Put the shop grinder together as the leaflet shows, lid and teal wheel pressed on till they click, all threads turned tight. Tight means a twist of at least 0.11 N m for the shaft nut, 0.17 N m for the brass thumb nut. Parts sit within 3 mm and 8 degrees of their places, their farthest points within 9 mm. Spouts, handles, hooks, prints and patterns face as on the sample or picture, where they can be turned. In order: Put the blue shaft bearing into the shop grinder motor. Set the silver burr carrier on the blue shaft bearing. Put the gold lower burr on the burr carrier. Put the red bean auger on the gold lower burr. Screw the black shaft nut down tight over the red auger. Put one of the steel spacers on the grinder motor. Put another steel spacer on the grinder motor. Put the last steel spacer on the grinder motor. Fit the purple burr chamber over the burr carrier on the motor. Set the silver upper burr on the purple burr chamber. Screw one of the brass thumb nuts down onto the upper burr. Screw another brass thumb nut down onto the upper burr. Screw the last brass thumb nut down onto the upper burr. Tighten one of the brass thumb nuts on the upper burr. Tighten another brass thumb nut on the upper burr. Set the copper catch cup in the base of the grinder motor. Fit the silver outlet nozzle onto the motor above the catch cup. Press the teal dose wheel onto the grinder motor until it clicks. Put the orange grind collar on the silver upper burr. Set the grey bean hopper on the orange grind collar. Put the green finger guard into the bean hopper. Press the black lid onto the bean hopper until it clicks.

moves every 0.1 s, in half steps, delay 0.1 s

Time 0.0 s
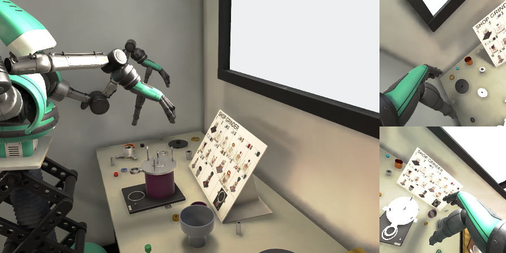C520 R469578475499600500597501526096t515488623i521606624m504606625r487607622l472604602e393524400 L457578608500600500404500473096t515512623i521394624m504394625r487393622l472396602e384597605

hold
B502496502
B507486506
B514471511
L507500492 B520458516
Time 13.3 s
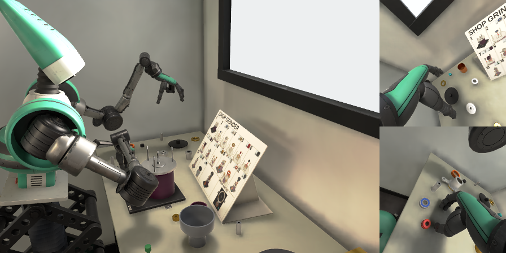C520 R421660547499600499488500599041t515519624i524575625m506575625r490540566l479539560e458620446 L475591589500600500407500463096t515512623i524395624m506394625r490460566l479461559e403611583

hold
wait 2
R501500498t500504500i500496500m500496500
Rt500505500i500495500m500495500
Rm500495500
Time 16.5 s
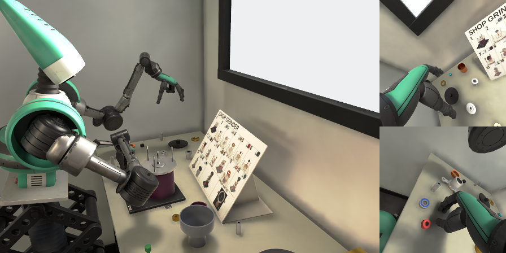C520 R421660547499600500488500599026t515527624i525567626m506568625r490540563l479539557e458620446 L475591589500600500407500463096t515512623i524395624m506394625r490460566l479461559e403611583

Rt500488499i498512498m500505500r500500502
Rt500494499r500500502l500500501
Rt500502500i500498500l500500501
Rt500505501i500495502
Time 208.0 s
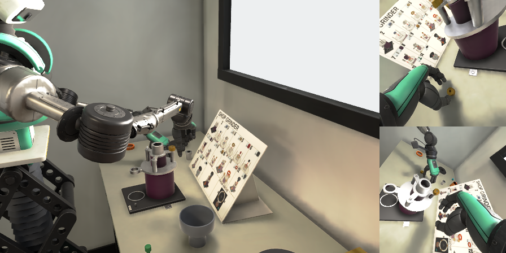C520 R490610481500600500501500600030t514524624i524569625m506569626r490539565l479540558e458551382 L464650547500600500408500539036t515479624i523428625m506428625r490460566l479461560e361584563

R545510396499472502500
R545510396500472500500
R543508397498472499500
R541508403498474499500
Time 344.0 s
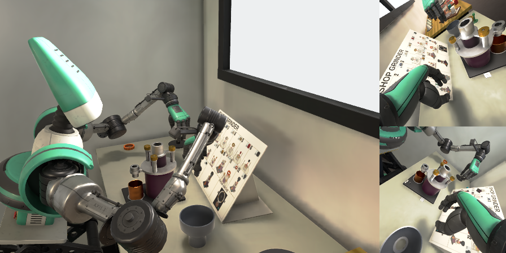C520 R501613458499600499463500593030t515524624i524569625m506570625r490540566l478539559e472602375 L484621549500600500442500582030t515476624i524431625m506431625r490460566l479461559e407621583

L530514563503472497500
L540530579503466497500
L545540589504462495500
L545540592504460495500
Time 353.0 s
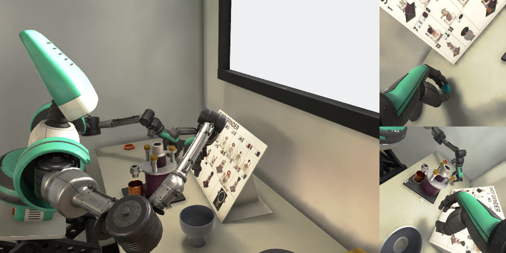C520 R501614458499600499463500593030t515524624i524569625m506570625r490540566l478539559e470598374 L476652567499599514400500492016t515470624i524438625m506440625r490457556l478458551e375622589

Re485466495 Le488468487
Re484464494 Le488466487
Re485462495 Le489466485
Re484462497 Le489466485
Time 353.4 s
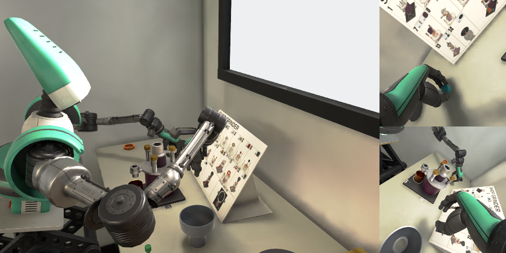C520 R501614458499600499463500593030t515524624i524569625m506570625r490540566l478539559e467591373 L476652567499599514400500492016t515470624i524438625m506440625r490457556l478458551e373616586

Re486460498 Le490464484
Re486460498 Le492464485
Re487462500 Le492464485
R500500500e489462501 Le493466486
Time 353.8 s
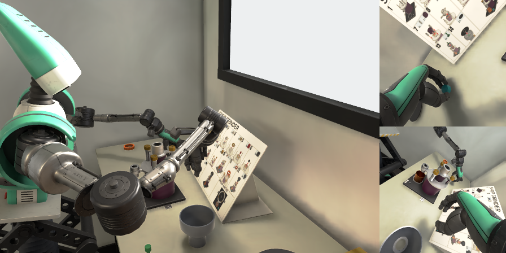C520 R501614458499600499463500593030t515524624i524569625m506570625r490540566l478539559e464583373 L476652567498599514400500492016t515470624i524438625m506440625r490457556l478458551e371608583

Re489464501 Le495468485
Re490466502 Le495468485
Re490466502 Le496468483
Re490464502 L498498499e496468483
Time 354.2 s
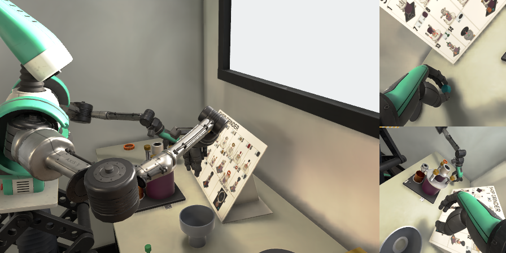C520 R501614458499600499463501593030t515524624i524569625m506570625r490540566l478539559e462576373 L476652567498599514400500492016t515470624i524438625m506440625r490457556l478458551e370602580

R500498500e492464503 Le497468485
Re492466503 Le497468485
Re493468505 Lt500486496i498508497m500506498r500499500e500468484
R500500500e492468506 Le500468484
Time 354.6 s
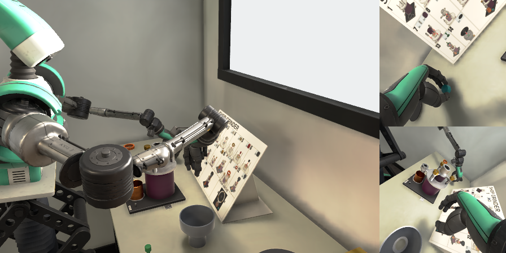C520 R501614458499600499463501593030t515524624i524569625m506570625r490540566l478539559e460569374 L476652567498599514400500492016t515470624i524438625m506440625r490457556l478458551e370595577

Re493470505 L500498500e500470484
R500498500e495474503 Le500476487
Re496480505 Le501482490
R500498500e497486503 Le499486492
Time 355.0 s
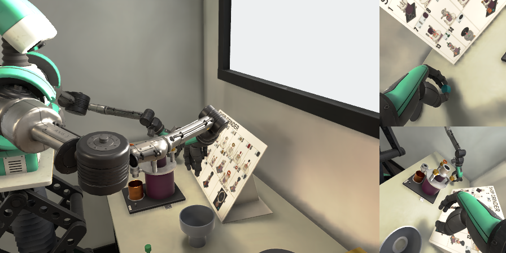C520 R501614458499600499463500593030t515524624i524569625m506570625r490540566l478539559e458562375 L476651567499599514400500492016t514470624i523438625m506439626r490457556l478458551e370589574

Re497488503
hold
L500496500
hold
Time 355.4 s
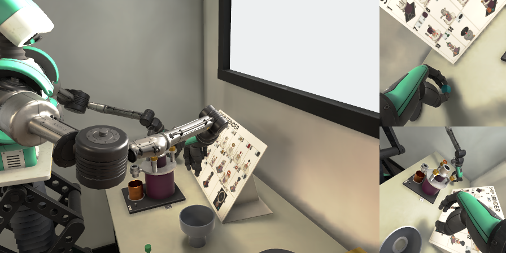C520 R501614458499600499463500593030t515524624i524569625m506570625r490540566l478539559e458560375 L476652567498599514400500492016t514470624i523438625m506439626r490457556l478458551e371587572

hold
hold
hold
L498480496500500497500
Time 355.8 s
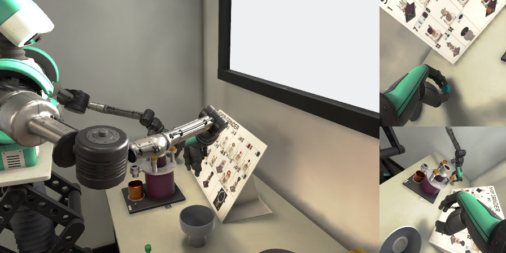C520 R501614458499600499463501593030t515524624i524569625m506570625r490540566l478539559e458560375 L476652567498599514400500492016t514470624i523438625m506439626r490457556l478458551e371587572

L496460489500502497500
L489444470500506497500
L483434449500508500500
L476430429500512500500
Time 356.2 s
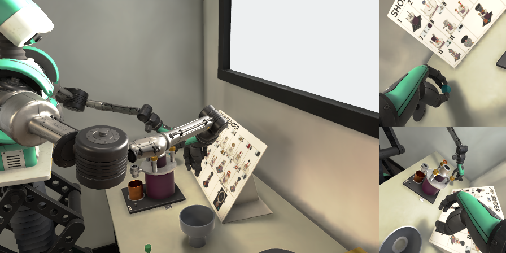C520 R501614458499600499463501593030t515524624i524569625m506570625r490540566l478539559e458560375 L475644563501599514400501494016t514470624i523438625m506439626r490457556l478458551e369585574

L474428423500514500500
L472430416499514502500e499482507
L474428417499514502500
L474428414500514500500
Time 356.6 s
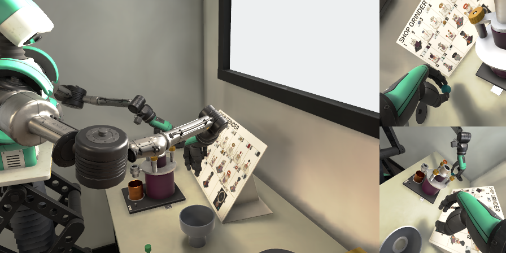C520 R501614458499600499463501593030t515524624i524569625m506570625r490540566l478539559e458560375 L470629547502599514400501503016t514470624i523438625m506439626r490457556l478458551e367582576

L471432414499514502500
L474428414499516502500
L474428417499516502500
L472430416502514501500
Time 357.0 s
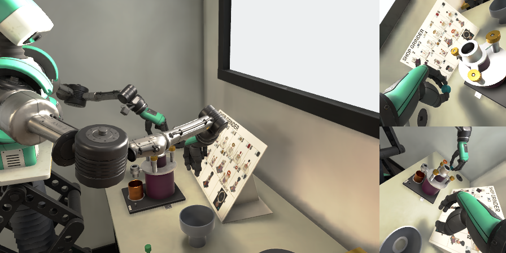C520 R501614458499600499463501593030t515524624i524569625m506570625r490540566l478539559e458560376 L464615529503599514401501514016t514470624i523438625m506439626r490457556l478458551e370581576

L472434413502514501500
L473442411500516500500
L472456413499516502500
L472482416499514502500
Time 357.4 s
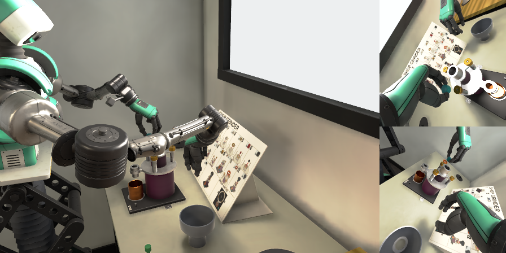C520 R501614458499600499463501593030t515524624i524569625m506570625r490540566l478539559e458560376 L459603511505599514403501524016t514470624i523438625m506439626r490457556l478458551e379581573

L474508417500514500500
L473538418500514500500e523524470
L473558418500514500500t502486496i499507498m500507497
L474574423500514500500
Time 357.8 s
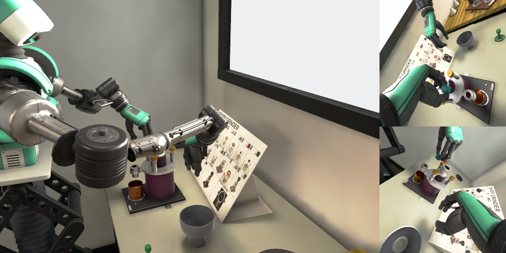C520 R501614458499600499463501593030t515524624i524569625m506570625r490540566l478539559e458560375 L453606495506599514406501534016t514470624i523438625m506439626r490457556l478458551e386585566

L478582428500512500500
L481592442497510500500
L485598456497508500500
L488602468500506500500
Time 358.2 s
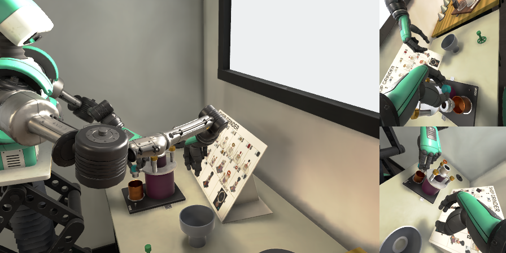C520 R501614457499600499463501593030t515524624i524569625m506570625r490540566l478539559e458560375 L449624481506599513409501541016t515470624i524438625m506440626r490457556l478458551e386593559

L491598477e479522485
L495586485498502499500
L498570493498502499500
L498552499
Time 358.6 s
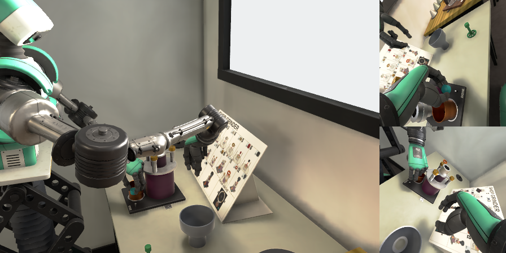C520 R501614457499600499463501593030t515524624i524569625m506570625r490540566l478539559e458560375 L448643476507599513410501543016t515470624i524438625m506440626r490457556l478458551e381598556

L500534500
L500516500
L500506500
hold
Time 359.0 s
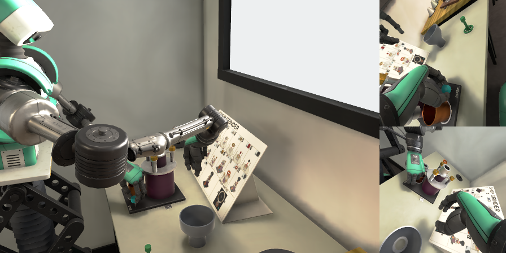C520 R501614458499600499463501593030t515524624i524569625m506570625r490540566l478539559e458560375 L448649476507599513410501544016t515470624i524438625m506440626r490457556l478458551e379600555

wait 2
L502500501
L502506501501500498500
L502510501
L500512500
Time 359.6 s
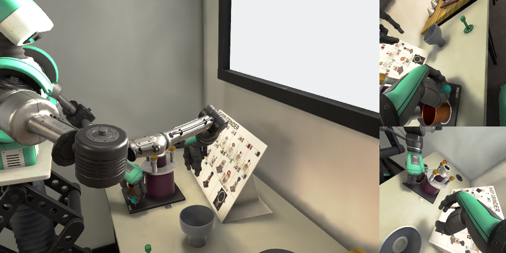C520 R501614458499600499463501593030t515524624i524569625m506570625r490540566l478539559e458560375 L448650477507599513410501544016t515470624i524438625m506440626r490457556l478458551e379600555

L502510501
L500512500
L500512500
L500512500
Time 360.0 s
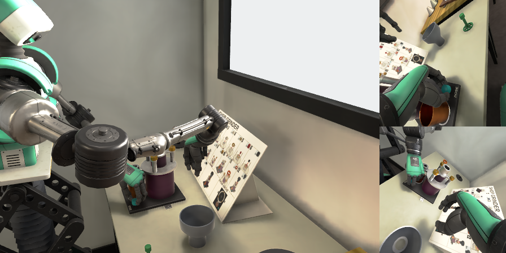C520 R501614458499600499463501593030t515524624i524569625m506570625r490540566l478539559e458560375 L448652477508599513410501544016t515470624i524438625m506440626r490457556l478458551e379600554

L500512500
L498512499
L498508499
hold
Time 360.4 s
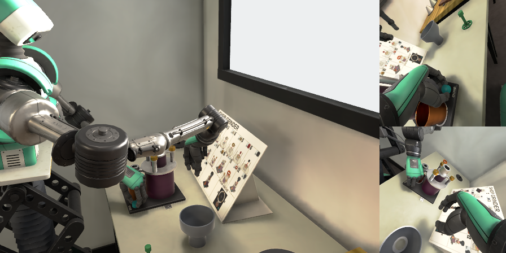C520 R501614458499600499463501593030t515524624i524569625m506570625r490540566l478539559e458560375 L448655477508599513410501544016t515470624i524438625m506440626r490457556l478458551e378601554

hold
Lt500492498i499504499m500504499
L500502500502498501500t500499500i500501500m500501500
Lt500501500i500499500m500499500
L499502502502500501500t500501500i500498500m500498500
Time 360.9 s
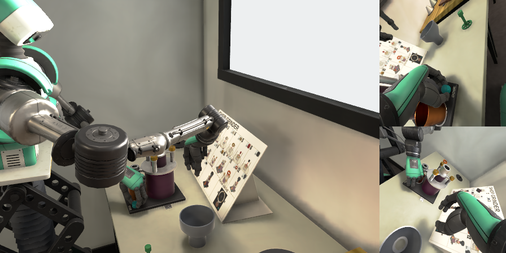C520 R501614458499600499463501593030t515524624i524569625m506570625r490540566l478539559e458560375 L448655477508599513410501543017t515471624i523438625m506439626r490457556l478458551e378601553

Lt500502500i500497500m500497500
L500498500500500500500t500502500i500497500m500497500
L500488500t500506500i500493500m500491500r500501502l500501501
L498480499t500496500i500503500m500504500r500503510l501503509
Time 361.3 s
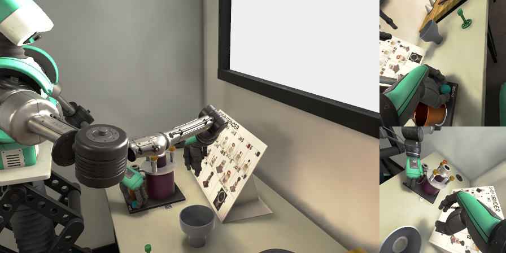C520 R501614458499600499463501593030t515524624i524569625m506570625r490540566l478539559e458560375 L448655477507599514410500543023t515473624i524435625m506436626r490457556l478458551e378601553

L498474499497500500500t500494500i500505500
L498476499i500505500m500506499
L500484500499498502500t500495500i500506500m500507499
Lt500495500i500505500m500506500
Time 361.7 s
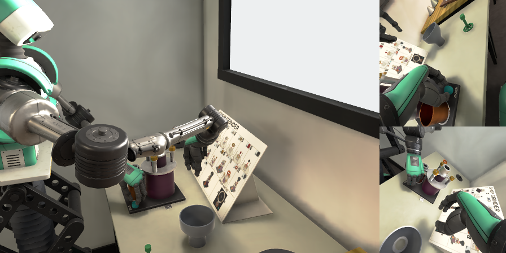C520 R501614458499600499463501593030t515524624i524569625m506570625r490540566l478539559e458560375 L448651476507599513410501543016t515470624i524438625m506439626r490460565l479461559e378600554

L500500500500496500500i500506500m500505500e506498500
Lt500495500i500506500m500505500
L500498500500496500500t500495500i500506500m500505500
L500498500t500495500i500506500
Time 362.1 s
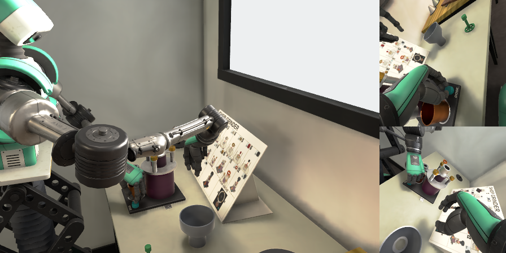C520 R501614458499600499463501593030t515524624i524569625m506570625r490540566l478539559e458560375 L448650476506599513409501541005t515465624i524444626m506445625r490460566l479461560e379600554

L500498500500498500500t500495500
L500500500501498498500t500497499
Lt502484494i498509496m499508496r500500499l500500499
Lt504471486i496515493m498514492r500500497l500500498
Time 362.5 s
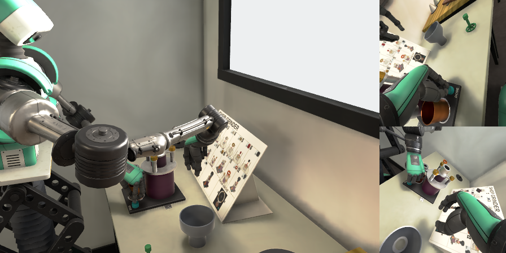C520 R501614458499600499463501593030t515524624i524569625m506570625r490540566l478539559e458560375 L448650476506599513408501539000t515460625i524449626m506449626r490460566l479461560e379600554

Lt506459474i493521488m498520486l501500497
Lt504468482i494515492m498515490r500500497l501499497
Lt502479489i494509496m497510494r500500497
L500504500t502488494i498505498m499506497r500500497l500500498
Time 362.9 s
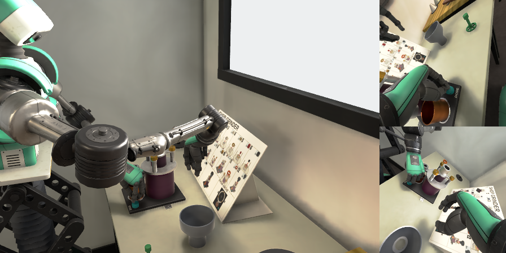C520 R501614458499600499463501593030t515524624i524569625m506570625r490540566l478539559e458560375 L448650476507599513408501539000t515452622i524453624m506452624r490460563l479461557e379601554

L500508500t501497498i500503499m498502500r500500497l500500498
L500512500499502502500t499504500i500501500m497498501r500500497l500500498
L498512499i499500500l500499498
L499514502500502500500t500503500m499498501r500499499
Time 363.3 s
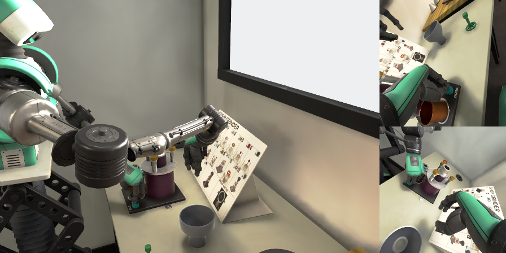C520 R501614458499600499463501593030t515524624i524569625m506570625r490540566l478539559e458560375 L448652476506599513408501540000t516454622i525450626m505451625r490460559l479460554e379601553

L499516502t501493497i498505498m499503499r500498500l500499500
L497520503502504501500t505471484i495515492m499513491r500499501l500500501
L499524504t509455466i492524484m498522483r500499500
L499528507502502501500t510454463i492527482m498523482r499499499l500499499
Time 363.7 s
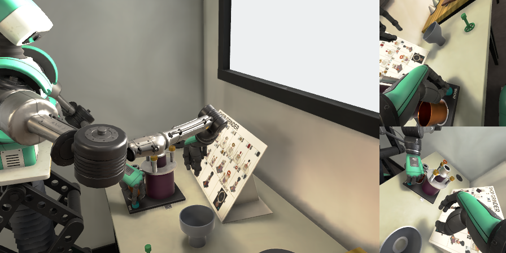C520 R501614457499600499463501593030t515524624i524569625m506570625r490540566l478539559e458560375 L448652476507599512409502541000t515454621i524451625m505453624r490458559l479459553e379601553

L498532509i492530481m496524482r499499498l500499498
L498532509i491529482r500499498
L498532509r500499498l500500498
Lt509458465i490529482m497524482
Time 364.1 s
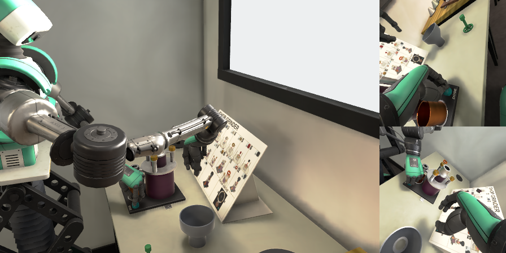C520 R500613458499600499463501593030t515524624i524569625m506570625r490540566l478539559e458560376 L448653475509599511410503543000t516450620i524450625m506454623r490457557l478459552e378601553

Lt508459466i490528483m497524483
Lt504475485i494516491m499513492
L498520509t503479489i495513493m499510494r500501501l500500501
L498500509t501494497i498504497m500500498r500501502l501501503
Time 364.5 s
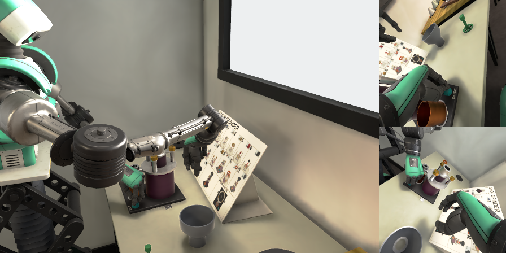C520 R500614457499600499463501593030t515524624i524569625m506570625r490540566l478539559e458560376 L448653475508599512410503543000t516449620i524452625m505454623r490457556l478459551e378601554

L499494507503500503500t500511503i499494500m501491502r500503506l501502507
L500494506t499516504i499491500m501489502r500502505l501501505
Ll500501503
Lr500500502l500500502
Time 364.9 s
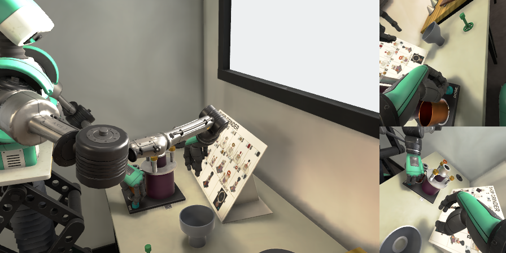C520 R501614458499600499463500593030t515524624i524569625m506570625r490540566l478539559e458560375 L448652476507599513410501543000t516457622i524444625m506445624r490460562l479460557e379601554

Lt499506501r500500502
Lr500500502e491508495
L501498498t500501500r500500502l501500501e473522482
Lr500500502e458534469
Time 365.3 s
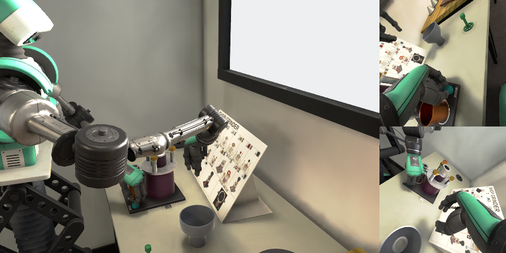C520 R501614458499600499463501593030t515524624i524569625m506570625r490540566l478539559e458560375 L448652477507599513410501543009t515466624i524441625m507441625r490460564l478461558e378601554

Li499500500r500500502l500500501e449536461
Le449536459
L500500500e450532454
Le455528454
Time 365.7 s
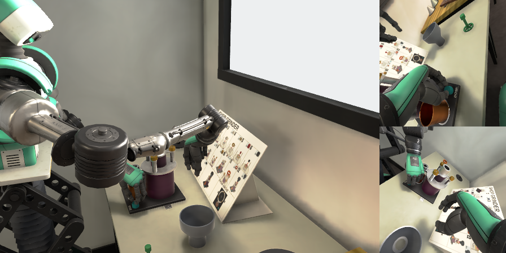C520 R501614457499600499463501593030t515524624i524569625m506570625r490540566l478539559e458560375 L448652476507599513410501543009t515466624i523441625m507441625r490460566l478461559e369608547

hold
hold
hold
L500480500
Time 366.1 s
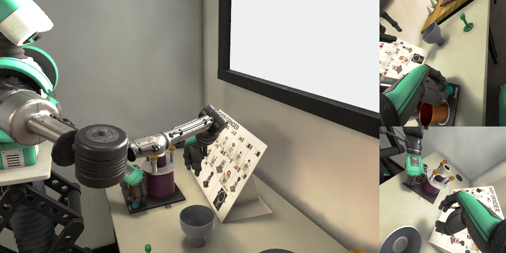C520 R501614457499600499463501593030t515524624i524569625m506570625r490540566l478539559e458560375 L448652476507599513410500543009t515466624i523441625m507441625r490460566l478461559e363611541

L500456500t500503500i500496500m500496500
L502422504t500509500i500491500m500491500
L505400510499498502500t500514500i500486500m500486500
L510388516499496502500t500517500i500483500m500483500
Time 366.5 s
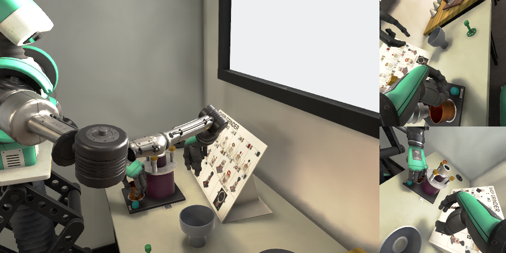C520 R501614458499600499463501593030t515524624i524569625m506570625r490540566l478539559e458560375 L448641477507599513410501543020t515471624i523435625m507435625r490460566l478461559e365611541

L511386520499494502500t500518500i500482500m500482500
L512388526502494501500t500517500i500484500m500484500
L514394530502494501500
L520410544500490500500
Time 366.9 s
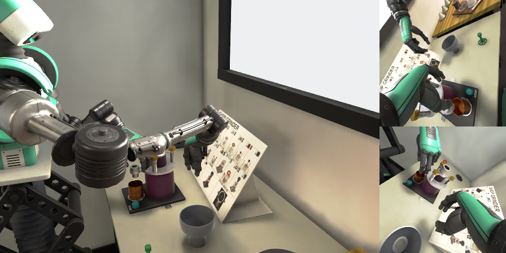C520 R501614458499600499463501593030t515524624i524569625m506570625r490540566l478539559e458560375 L450618481506599513408500539062t515492624i523414625m507414625r490460566l478461559e373609541

L527428560499484502500
L534444580499480502500
L540458595499476502500
L541480606497472500500
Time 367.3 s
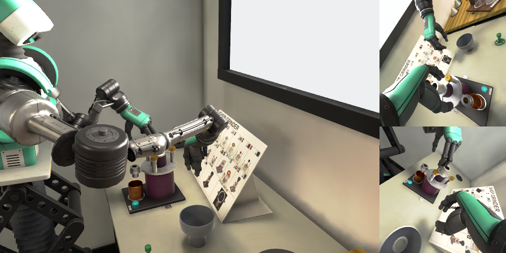C520 R501614457499600499463500593030t515524624i524569625m506570625r490540566l478539559e458560375 L456604495504599512404500528069t515495624i523412625m507412625r490460566l478461559e381606542

L537502611497470500500
L530520613497470500500
L525530612500470500500
L520538612500470500500
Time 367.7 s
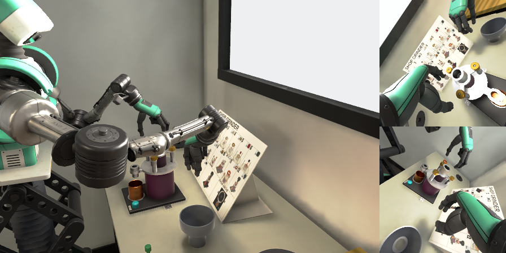C520 R501614458499600499463500593030t515524624i524569625m506570625r490540566l478539559e458560375 L463604517501600510400500508069t515495624i523412625m507412625r490460566l478461559e379604548

L516540611498468499500
L508542610497466500500
L501542609497466500500
L493542610498466499500
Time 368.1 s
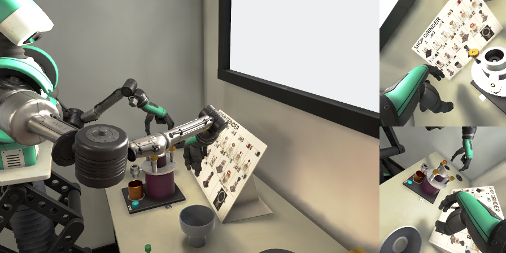C520 R501614458499600499463500593030t515524624i524569625m506570625r490540566l478539559e458560375 L466613540498600508401500485069t515495624i523412625m507412625r490460566l478461559e371604553

L486542609498466499500
L476544608498464499500
L470544606497464497500
L460544602498464499500
